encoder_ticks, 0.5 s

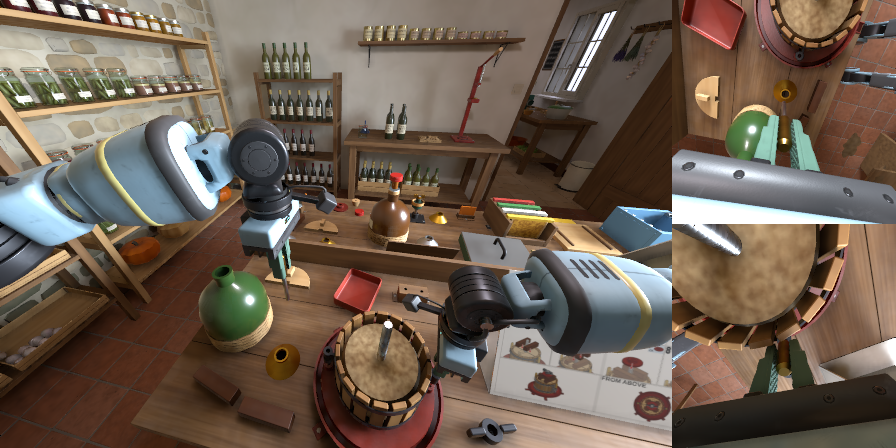R joints 114 50 -110 126 -98 75 9, 378 -207 153, 0 0 -100, 93 -38 0, 15. L joints 120 28 -83 101 101 -99 -27, 459 98 341, 0 0 -100, -98 19 0, 15. Torso joints 460. Base. Camera 169 0 635, 83 0 -56, 0 -100 0
3341,2614,802,3481,933,2905,2150,15,3411,2365,1099,3194,3194,920,1744,15,460,0,0,2048

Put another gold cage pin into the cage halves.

3323,2611,795,3474,912,2894,2151,0,3411,2365,1099,3194,3194,920,1745,0,460,0,0,2048
